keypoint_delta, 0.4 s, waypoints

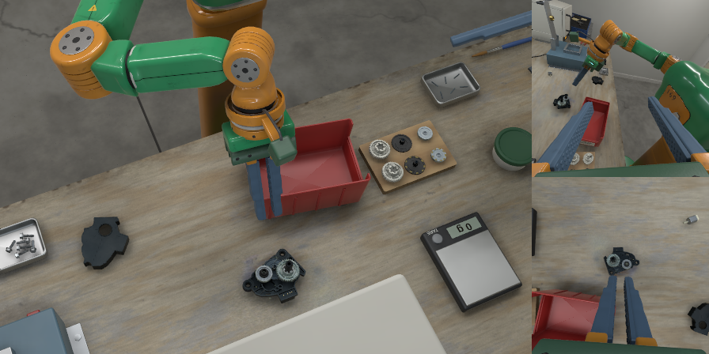R 34 846 400, 13 92 -37, -96 1 -30, 10. L 249 661 591, -92 36 -15, -29 -37 88, 80. Camera 1896, 3 88 47, 100 -4 0

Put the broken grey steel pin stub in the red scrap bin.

R526597437473518591473518590 L501500500
